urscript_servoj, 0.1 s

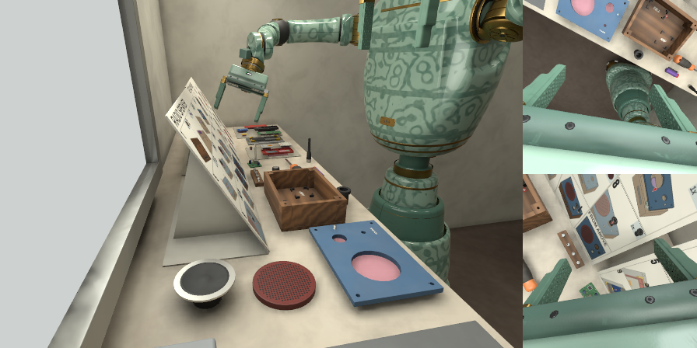R joints 99 37 -101 95 86 -59 19, 609 -123 995, 49 28 -82, 81 -49 32, 110. L joints 126 51 -104 93 150 -122 83, 489 300 1160, 0 0 -100, 0 -100 0, 110. Torso joints 338. Base. Camera 904 703 1145, -38 -85 -37, -91 41 -3
servoj([1.7202, 0.6385, -1.7697, 1.6508, 1.4973, -1.0239, 0.3250]) # right
rq_move(0) # right
servoj([2.1996, 0.8930, -1.8080, 1.6292, 2.6219, -2.1218, 1.4519]) # left
rq_move(0) # left
set_torso([0.338])
set_base([0.000, 0.000, 0.0000])

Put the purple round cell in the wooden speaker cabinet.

servoj([1.6929, 0.6478, -1.7622, 1.5958, 1.6938, -1.2537, 0.5376]) # right
servoj([2.1990, 0.8922, -1.8080, 1.6281, 2.6217, -2.1218, 1.4513]) # left
